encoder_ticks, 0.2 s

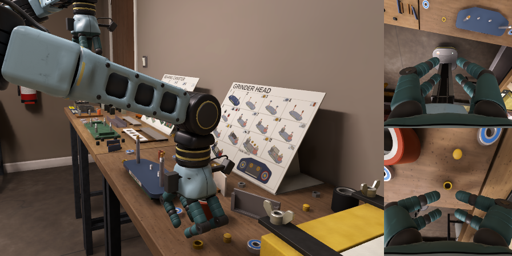R joints 87 83 -105 84 -88 71 -87, 424 -531 35, 0 0 -100, -3 -100 0, 22, tips 19 -19 109, 19 19 109, -19 19 109, -19 -19 109. L joints 116 8 -88 83 -65 98 -12, 408 -45 319, 0 0 -100, 0 -100 0, 30, tips 19 23 131, 19 -23 132, -19 -23 132, -19 23 132. Torso joints 734. Base. Camera 127 -916 334, 59 78 -21, 80 -60 3
3033,2989,854,3000,1042,2860,1053,22,19,-19,109,19,19,109,-19,19,109,-19,-19,109,3368,2134,1050,2991,1309,3168,1910,30,19,23,131,19,-23,132,-19,-23,132,-19,23,132,734,0,0,2048

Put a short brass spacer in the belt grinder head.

3014,2980,845,2990,1046,2834,1046,22,19,-19,109,19,19,109,-19,19,109,-19,-19,109,3368,2133,1050,2991,1310,3168,1909,29,19,23,131,19,-23,132,-19,-23,132,-19,23,132,734,0,0,2048
